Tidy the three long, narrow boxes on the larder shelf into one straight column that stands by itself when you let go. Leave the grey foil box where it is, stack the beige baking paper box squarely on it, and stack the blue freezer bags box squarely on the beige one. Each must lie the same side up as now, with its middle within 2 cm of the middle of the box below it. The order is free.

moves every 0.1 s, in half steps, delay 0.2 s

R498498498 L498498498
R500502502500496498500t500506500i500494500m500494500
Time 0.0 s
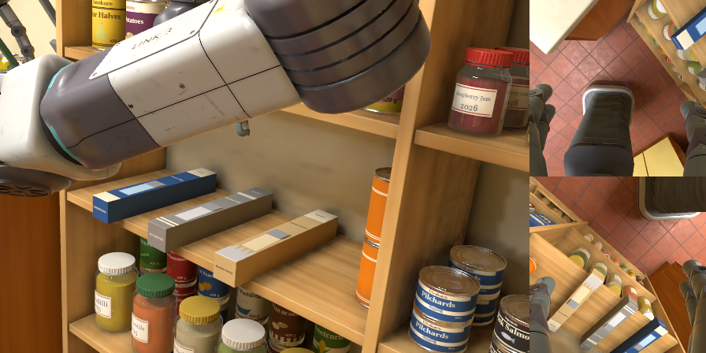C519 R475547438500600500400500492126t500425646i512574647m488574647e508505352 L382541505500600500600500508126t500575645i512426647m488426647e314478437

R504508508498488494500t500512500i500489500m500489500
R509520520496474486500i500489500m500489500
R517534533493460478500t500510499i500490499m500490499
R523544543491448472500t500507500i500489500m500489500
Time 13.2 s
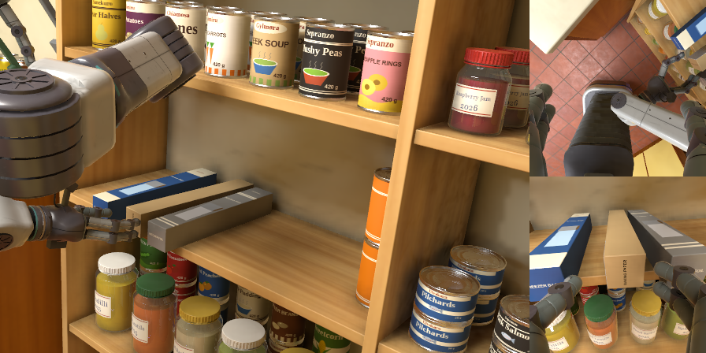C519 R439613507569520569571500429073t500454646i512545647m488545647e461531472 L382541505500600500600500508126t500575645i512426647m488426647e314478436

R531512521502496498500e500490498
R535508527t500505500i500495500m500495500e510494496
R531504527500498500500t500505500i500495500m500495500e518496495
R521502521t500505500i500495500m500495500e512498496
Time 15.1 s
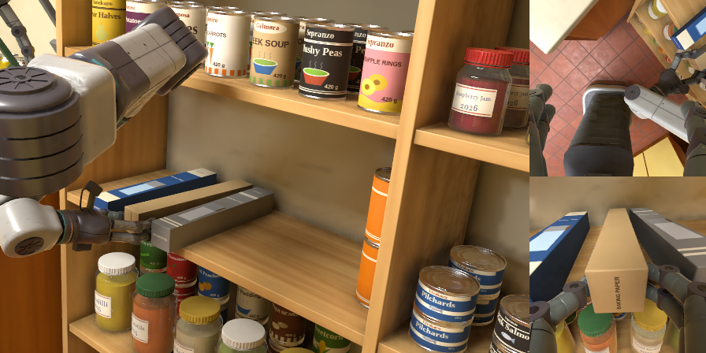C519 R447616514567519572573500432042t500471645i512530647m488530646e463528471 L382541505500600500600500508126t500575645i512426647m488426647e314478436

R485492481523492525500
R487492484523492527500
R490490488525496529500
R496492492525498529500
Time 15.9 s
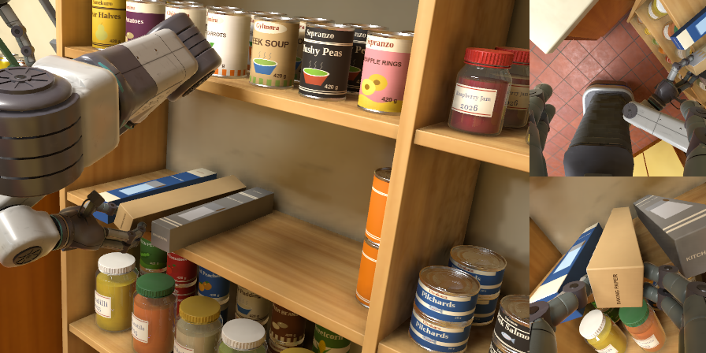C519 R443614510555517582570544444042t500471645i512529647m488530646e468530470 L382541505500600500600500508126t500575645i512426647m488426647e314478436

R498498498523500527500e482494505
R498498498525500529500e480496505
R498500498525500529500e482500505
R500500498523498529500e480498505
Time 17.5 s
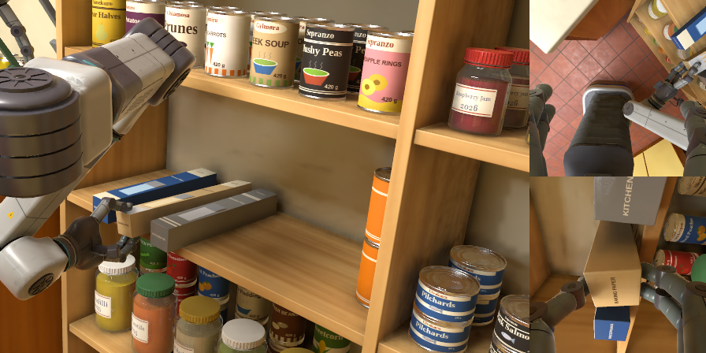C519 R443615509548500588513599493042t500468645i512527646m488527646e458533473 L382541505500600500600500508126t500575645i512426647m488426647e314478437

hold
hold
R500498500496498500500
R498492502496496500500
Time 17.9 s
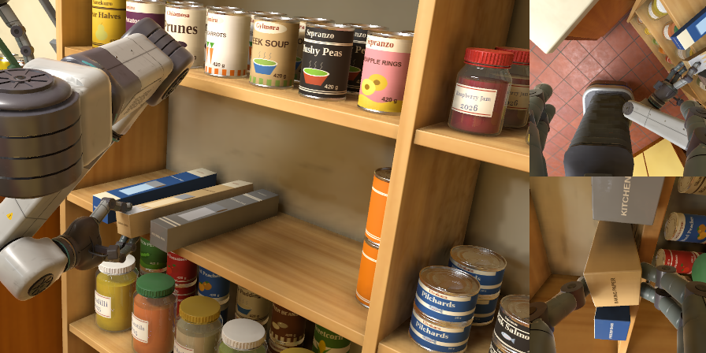C519 R443616510548500588512599493042t500468645i512527646m488527646e458533473 L382541505500600500600500508126t500575645i512426647m488426647e314478437

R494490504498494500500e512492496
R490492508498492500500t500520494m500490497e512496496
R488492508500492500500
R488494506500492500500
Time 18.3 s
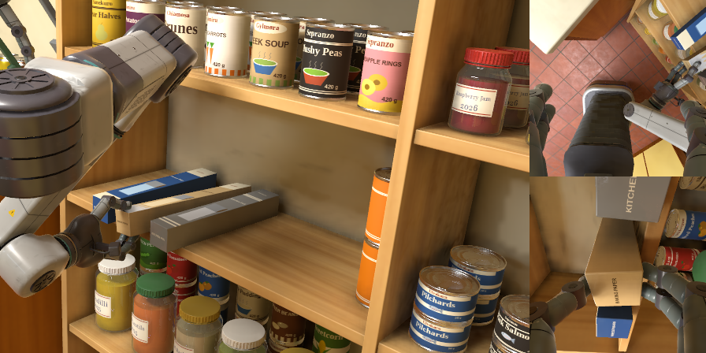C519 R442615511546501589512599492042t500470645i512528646m488529647e459531473 L382541505500600500600500508126t500575645i512426647m488426647e314478436

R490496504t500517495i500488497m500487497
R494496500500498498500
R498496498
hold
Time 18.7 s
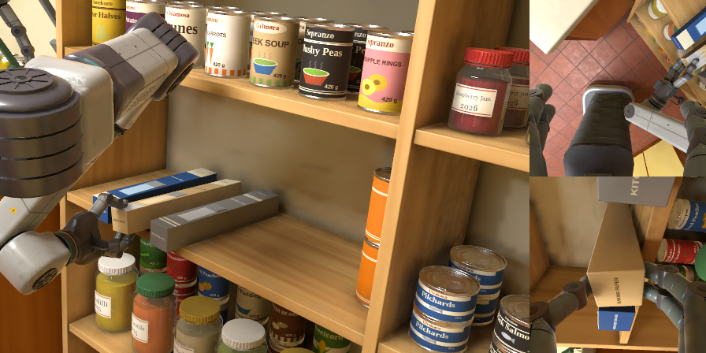C519 R440614512542502591512599492042t500471645i512529646m488530647e459530473 L382541505500600500600500508126t500575645i512426647m488426647e314478436

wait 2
Rt500508498i500493499m500493499
R500498496t500499500i500499500m500499500
Ri500501500m500501500
R500500494500502500500t500499500i500502500m500502500
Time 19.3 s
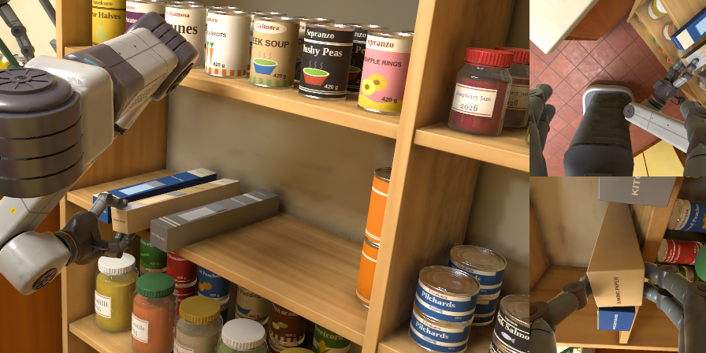C519 R440614512542502591512599492042t500470645i512530647m488530647e459530473 L382541505500600500600500508126t500575645i512426647m488426647e314478436

Rt500499500i500502500m500502500
Rt500498500i500502500m500503500
R494496490498498498500t500491500i500507500m500508500
R487496480494496494500t500486500i500514499m500513500
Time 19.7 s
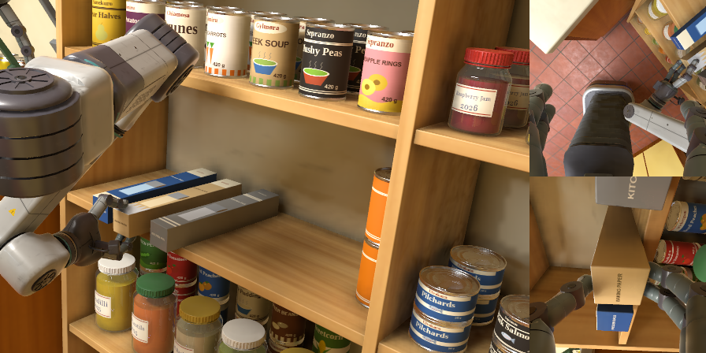C519 R440615511543502590512599492048t500468645i512533647m488532647e459531473 L382541505500600500600500508126t500575645i512426647m488426647e314478436

R481496471486496488500t500485500i500517499m500514500
R475496469477494481500i500511500
R475490473471494477500i500504500
R479484477471494477500
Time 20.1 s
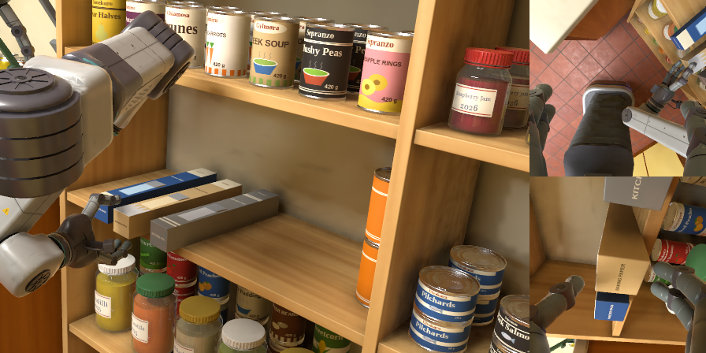C519 R438615507541506591518597486074t500454645i512547646m488545647e458530473 L382541505500600500600500508126t500575645i512426647m488426647e314478436

R487478484471496477500
R492474490469496477500i500499500
R496470498469496477500
R498470500471494477500
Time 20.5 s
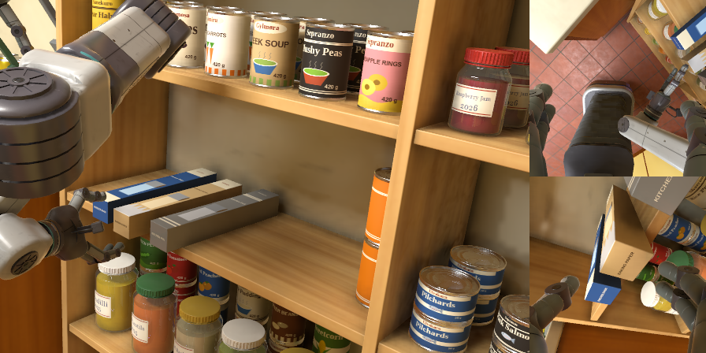C519 R434612504539519590534588466080t500451645i512549646m488548647e456522472 L382541505500600500600500508126t500575645i512426647m488426647e314478436

R500470498471494477500
R500468498469494477500
R500470502471496477500
R500470504471496477500
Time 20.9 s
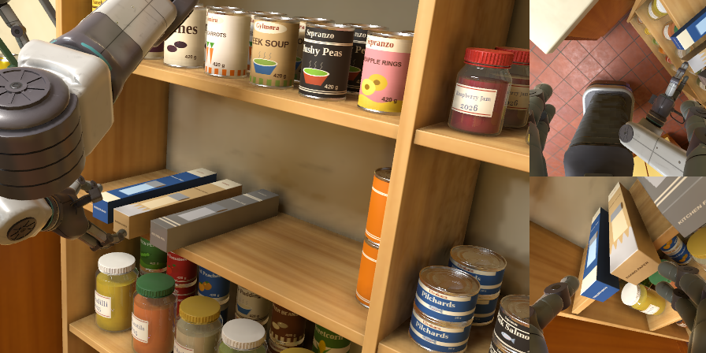C519 R434607503540532586549572450080t500451645i512548647m488548647e459510467 L382541505500600500600500508126t500575645i512426647m488426647e314478436

R502472506471494477500e529462473
R508472510469494477500e547478474
R521474525469494477500e571494472
R535474541471496477500e583508473
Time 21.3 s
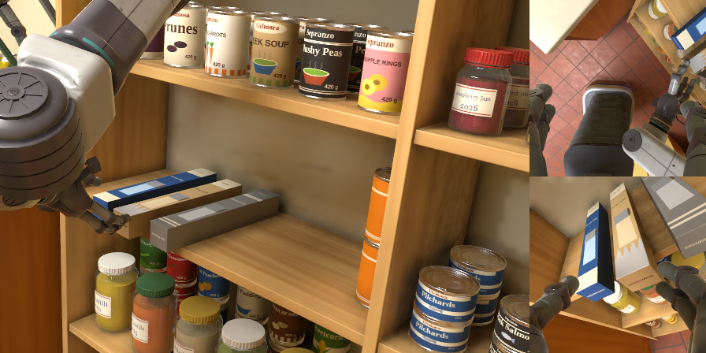C519 R435602505543543579562550439080t500451645i512548647m488548647e462500462 L382541505500600500600500508126t500575645i512426647m488426647e314478436

R546482554469494477500e585526475
R550490560469494477500e575536481
R554494562469494477500e563544486
R552500558471494477500e548548494
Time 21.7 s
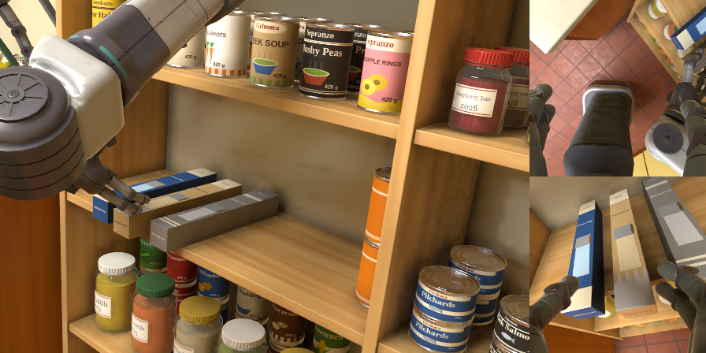C519 R442598513548553570570525433080t500451645i512548647m488548647e478501456 L382541505500600500600500508126t500575645i512426647m488426647e314478436

R546502556479494481500e540550497
R540508545486496488500e534550499
R531510533e524546503
R519506521e516530501
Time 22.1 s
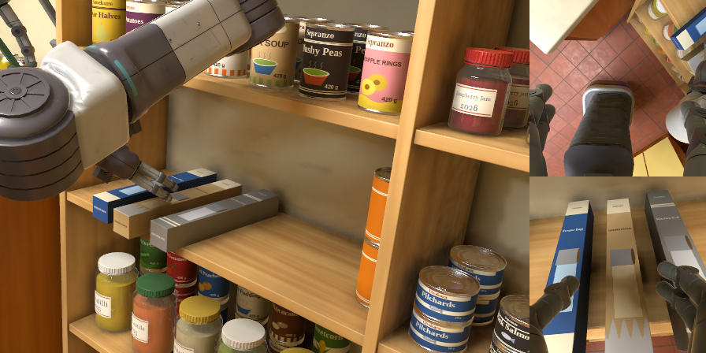C519 R452599524553558562574504433080t500451645i512548647m488548647e489510453 L382541505500600500600500508126t500575645i512426647m488426647e314478436

R508504508e504518506
Re500508504
hold
hold
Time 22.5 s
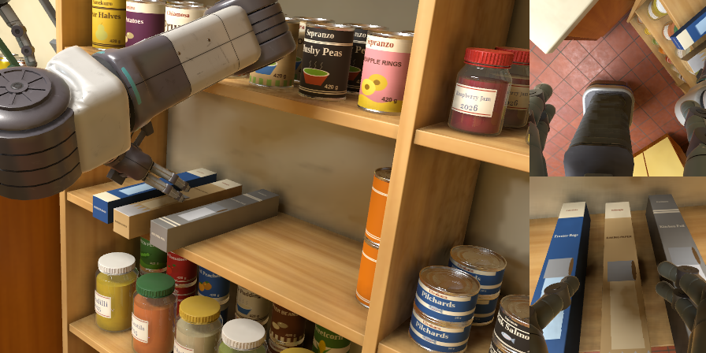C519 R457601530554558560574500433080t500451645i512548647m488548647e493516452 L382541505500600500600500508126t500575645i512426647m488426647e314478436

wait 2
R502502500t500505500i500495500m500495500e504512504
R508512504498500498500e508524504
R514526508i500495500e508534506
R518534513i500495500m500495500
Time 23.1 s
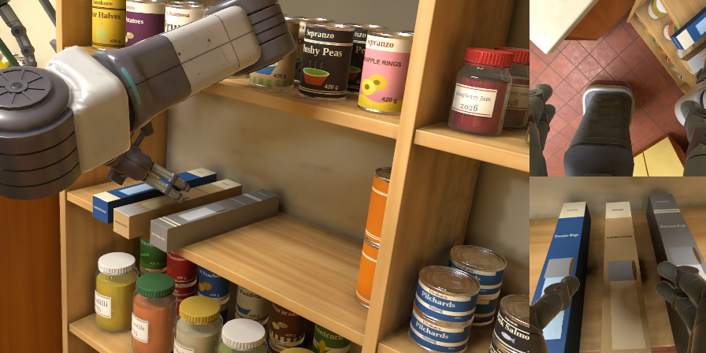C519 R457602530554558561574501433079t500452645i512548647m488547647e494517452 L382541505500600500600500508126t500575645i512426647m488426647e314478436

R516538511t500503500i500495500m500495500
R510536506t500504500i500495500m500495500
R502528502t500505500i500495500m500495500
R500516500t500505500i500495500m500495500
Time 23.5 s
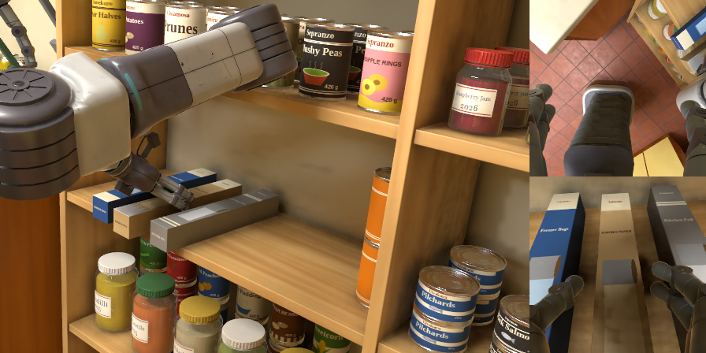C519 R460608532555559560574499433069t500456645i512542646m488542647e495523453 L382541505500600500600500508126t500575645i512426647m488426647e314478436

Rt500505500i500495500m500495500
R500500498t500505500i500495500m500495500
Rt500505500i500495500m500495500
Rt500505500i500495500m500495500
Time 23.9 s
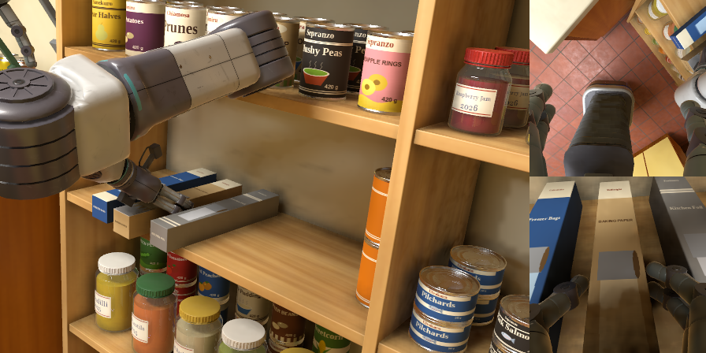C519 R461613533554558560574499433057t500462645i512536647m488536647e494525455 L382541505500600500600500508126t500575645i512426647m488426647e314478436

Rt500505500i500495500m500495500
Rt500505500i500495500m500494500
Rt500503499i500498499m500497499
Rt500508498i500494498m500494498
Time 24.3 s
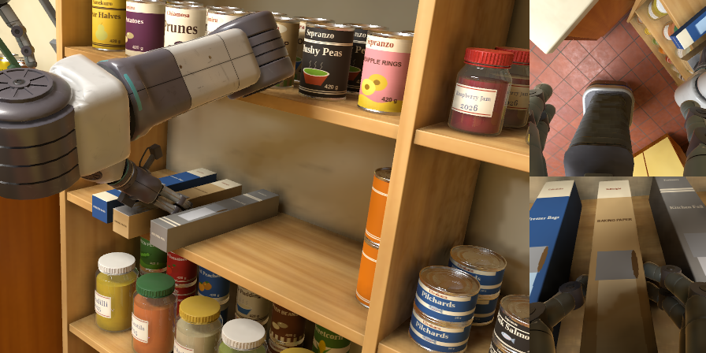C519 R462613533554558560574499433047t500467646i512531647m488531647e494525455 L382541505500600500600500508126t500575645i512426647m488426647e314478436

Rt500514496i500490497m500490497
Rt500515496i500490498m500489497
Ri500490499m500489498
Rt500514497i500490498
R498494498
R498492498
hold
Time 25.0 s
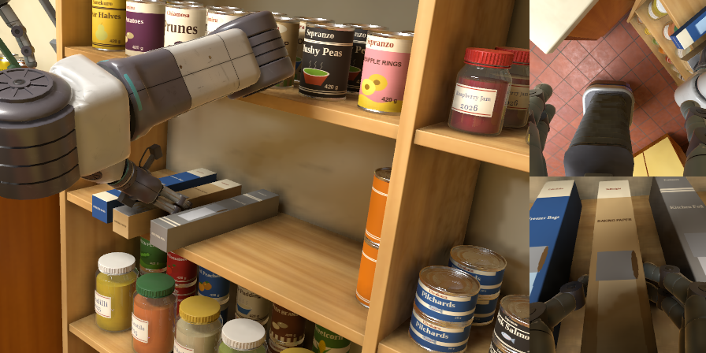C519 R462614533554559560574499433044t500469645i512530646m488530646e494525455 L382541505500600500600500508126t500575645i512426647m488426647e314478436

hold
hold
R500480498
R500460498e514502488
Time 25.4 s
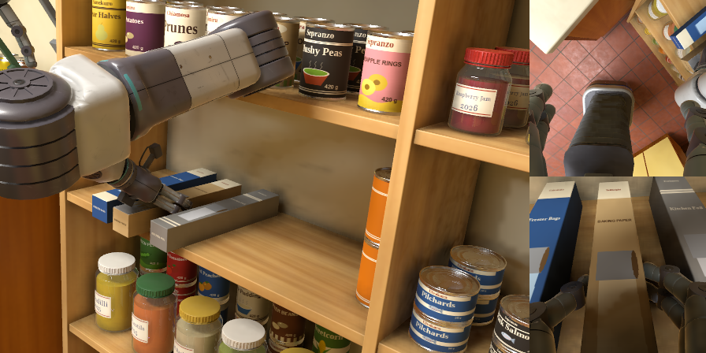C519 R461613533554559560574499433044t500469645i512530646m488530647e494525455 L382541505500600500600500508126t500575645i512426647m488426647e314478436

R498436498e523500481
R498426496
R498434498
R498454498500500500500
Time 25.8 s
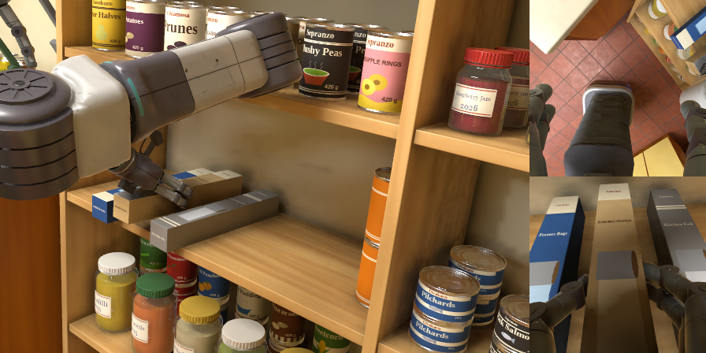C519 R462605533554559560574499433044t500469645i512530646m488530646e497524452 L382541505500600500600500508126t500575645i512426647m488426647e314478436

R498476498
hold
hold
hold
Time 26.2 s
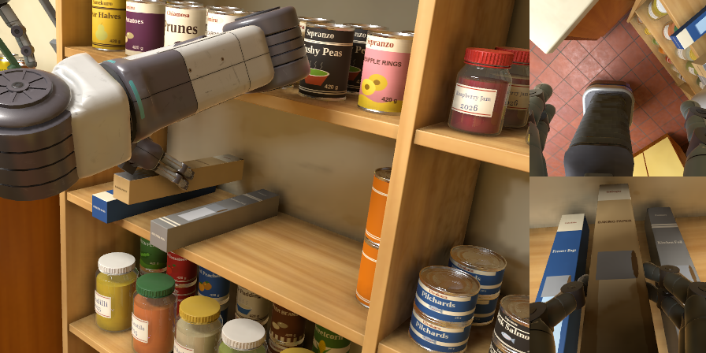C519 R462597533554559560574499433044t500469645i512530646m488530647e500522449 L382541505500600500600500508126t500575645i512426647m488426647e314478436

R508496490
R523496483502500498500
R547496470504502496500
R563496462504504496500
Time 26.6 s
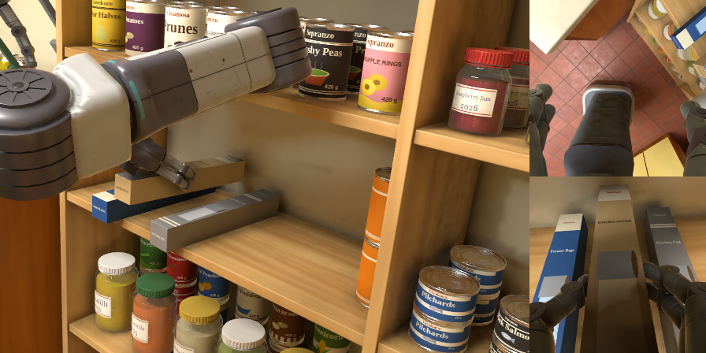C519 R463597532554559560574499433044t500469645i512530646m488530647e500522448 L382541505500600500600500508126t500575645i512426647m488426647e314478436

R569498458
R561500462502502498500e550532442
R547508470502502498500e538534455
R533516479e521522475
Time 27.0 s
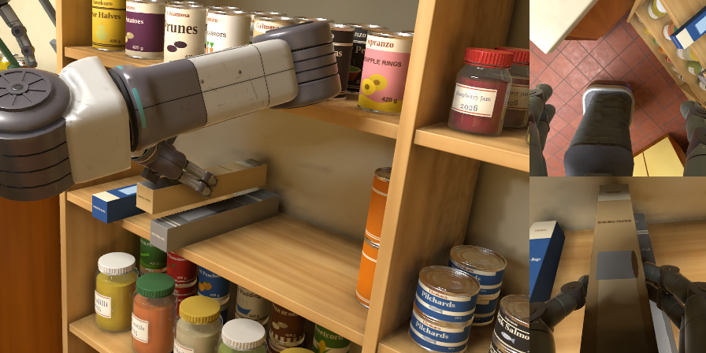C519 R476598525556557560573499432044t500469645i512530646m488530647e509525438 L382541505500600500600500508126t500575645i512426647m488426647e314478436

R514518488
R502512496
R498504498
hold
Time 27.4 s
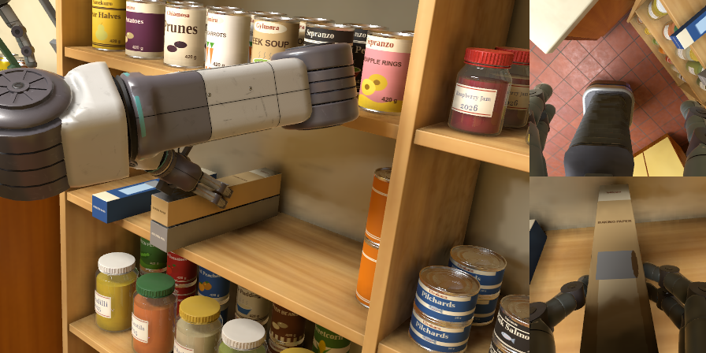C519 R482601521557556560573499431044t500469645i512530646m488530647e515530431 L382541505500600500600500508126t500575645i512426647m488426647e314478436

hold
hold
R498500498t500510498i500492499m500491499
Rt500503500i500497500m500497500
Rt500499500i500501500m500501500
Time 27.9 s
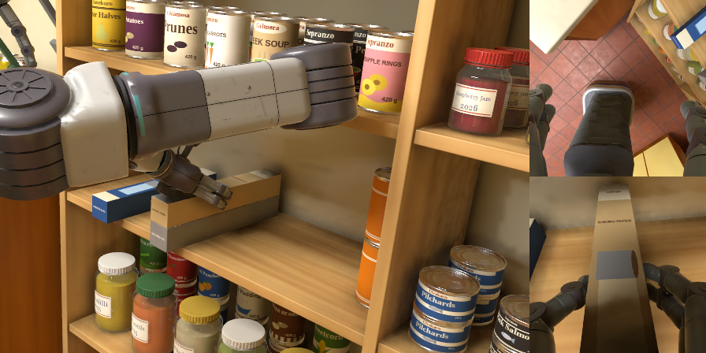C519 R482602521557556560573499431044t500469645i512530646m488530647e515530431 L382541505500600500600500508126t500575645i512426647m488426647e314478436

R500500498t500499500i500501500m500501500
Rt500498500i500502500m500502500
R498496496t500498500i500502500m500502500
R490482490t500495500i500506500m500506500
R483466481t500488500i500511500m500511500
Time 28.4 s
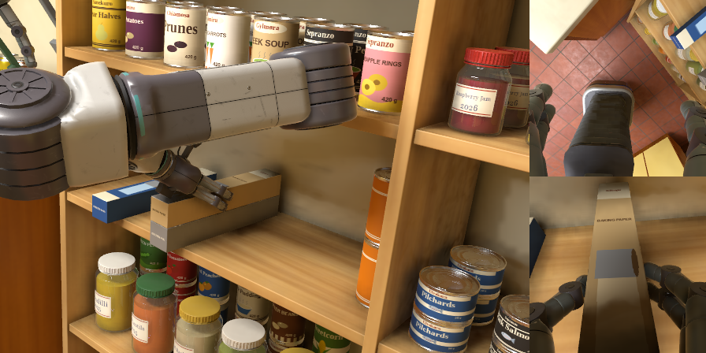C519 R482602521557556560573499431048t500466645i512532647m488532647e515530432 L382541505500600500600500508126t500575645i512426647m488426647e314478436

R475448471t500486500i500514500m500515500
R469438465
R467436465i500507500
R465438469t500498500
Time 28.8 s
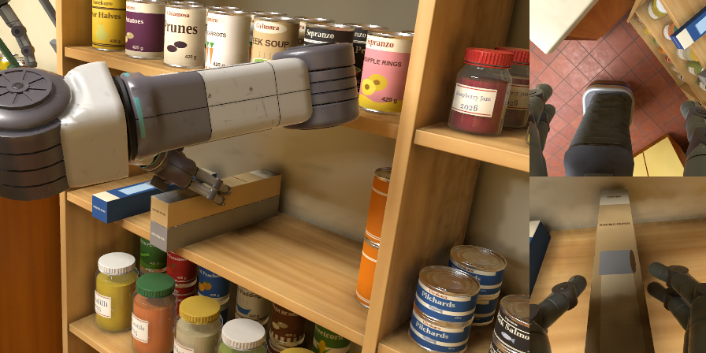C519 R479598519557556560573499431063t500459645i512539647m488539647e515529430 L382541505500600500600500508126t500575645i512426647m488426647e314478436

R464460495
R459482527500498500500e466472547
R446496552498498502500e448468570
R436498566498498502500e435472582
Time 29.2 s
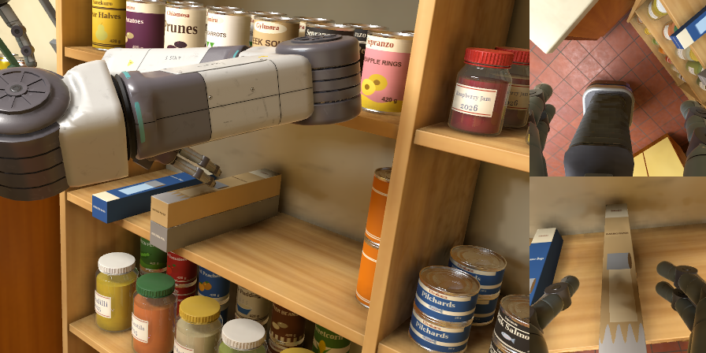C519 R472586513557556560573500431080t500451645i512548647m488548647e515526430 L382541505500600500600500508126t500575645i512426647m488426647e314478436

R427506574498496502500e429482582
R427514574
R434532566500496502500
R438544560500496502500
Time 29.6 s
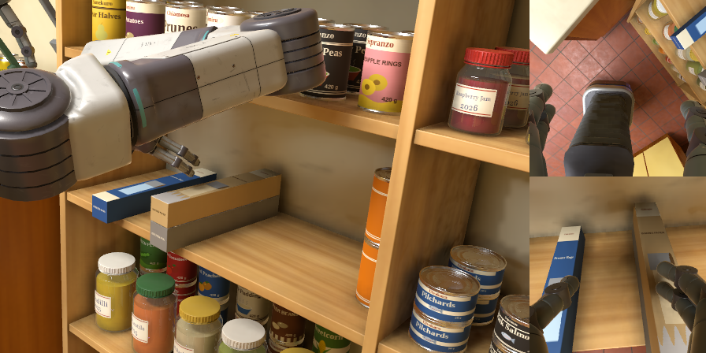C519 R460587527556557560574499433080t500451645i512548647m488548647e503521445 L382541505500600500600500508126t500575645i512426647m488426647e314478436

R446552554500496502500
R454548544500496502500
R469538529
R479522517
